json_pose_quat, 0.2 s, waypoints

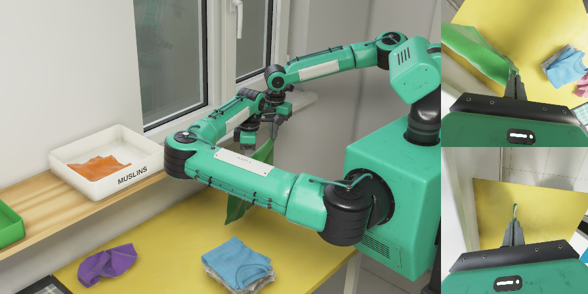R 653 -156 1026, 0 0 -100, -93 -36 0, 2. L 582 35 1025, 0 1 -100, -68 73 0, 2. Base. Camera -458 1077 1907, 65 -58 -49, -67 -75 0
{"right": {"position": [0.653, -0.156, 1.026], "rotation": [0.000, 0.824, -0.567, 0.001], "gripper": 0.002}, "left": {"position": [0.582, 0.035, 1.025], "rotation": [0.002, -0.368, 0.930, 0.003], "gripper": 0.002}, "base": [0.000, 0.000, 0.000]}

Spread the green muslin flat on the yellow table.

{"right": {"position": [0.655, -0.160, 1.038], "rotation": [0.000, 0.803, -0.595, 0.000], "gripper": 0.000}, "left": {"position": [0.597, 0.036, 1.036], "rotation": [0.004, -0.303, 0.953, 0.002], "gripper": 0.000}}
